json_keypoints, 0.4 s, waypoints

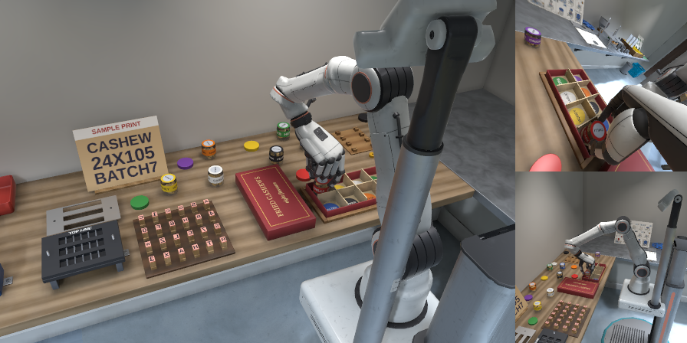R 488 -34 73, -1 0 -100, -86 -51 1, 27, tips 21 32 176, 22 99 178, 9 64 88, -14 61 80, -31 60 72. Camera -435 537 914, 74 -29 -61, -35 -93 1
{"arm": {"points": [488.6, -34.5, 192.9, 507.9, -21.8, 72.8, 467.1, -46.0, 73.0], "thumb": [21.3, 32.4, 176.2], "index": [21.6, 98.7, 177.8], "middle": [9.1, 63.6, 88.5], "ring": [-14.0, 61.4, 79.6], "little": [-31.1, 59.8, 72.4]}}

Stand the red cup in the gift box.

{"arm": {"points": [486.1, -33.9, 186.9, 500.4, -25.6, 66.9, 472.9, -41.7, 66.8], "thumb": [21.3, 36.9, 175.7], "index": [22.1, 94.2, 177.3], "middle": [9.1, 63.2, 88.7], "ring": [-14.5, 61.1, 79.7], "little": [-30.4, 59.4, 72.9]}}
